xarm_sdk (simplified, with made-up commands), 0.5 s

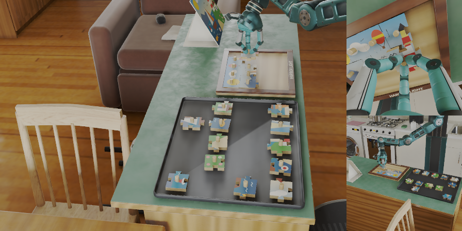R 392 -475 72, 2 -2 -100, -88 -48 -1, 7, tips 0 -12 151, 10 6 151, -10 6 151. Base. Camera 617 1096 879, 5 -82 -57, -100 0 -7
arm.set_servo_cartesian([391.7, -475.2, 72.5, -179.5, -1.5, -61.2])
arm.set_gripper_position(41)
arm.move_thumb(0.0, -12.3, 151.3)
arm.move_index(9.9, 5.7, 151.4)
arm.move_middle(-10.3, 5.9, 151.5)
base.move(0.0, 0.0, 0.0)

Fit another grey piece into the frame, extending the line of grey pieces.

arm.set_servo_cartesian([386.6, -475.9, 58.3, -180.1, -0.1, -63.3])
arm.set_gripper_position(0)
arm.move_thumb(0.0, -6.2, 148.7)
arm.move_index(0.9, -1.3, 146.4)
arm.move_middle(-1.4, -2.0, 145.7)
